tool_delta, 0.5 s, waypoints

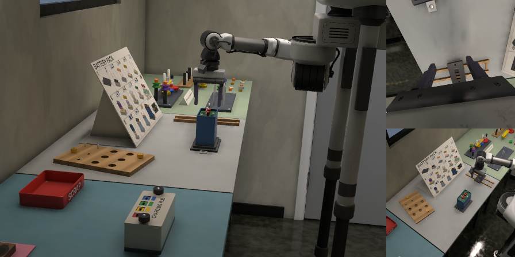R 72 449 1915, 0 100 -1, -99 0 12, 72. Base. Camera 548, 1 28 96, 100 -4 0

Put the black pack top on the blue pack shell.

R419507545500499499500 B500500500
